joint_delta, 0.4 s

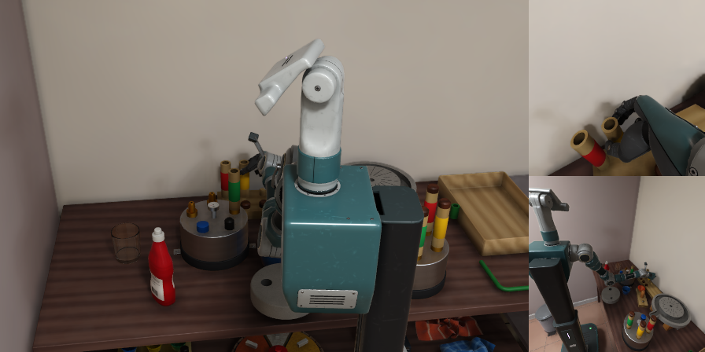R joints 10 27 87 70 12 -39 41, 218 -832 951, 69 -39 -61, -49 -87 0, 37, tips 15 21 124, 23 73 125, 6 73 125, -10 40 66, -21 39 59. Torso joints 827. Base. Camera 128 1001 2010, 1 -86 -51, -100 -2 1

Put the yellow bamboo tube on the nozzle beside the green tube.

R506499501500489501505476t500506500i500492500m500492500r500500500l500500500 B500500500
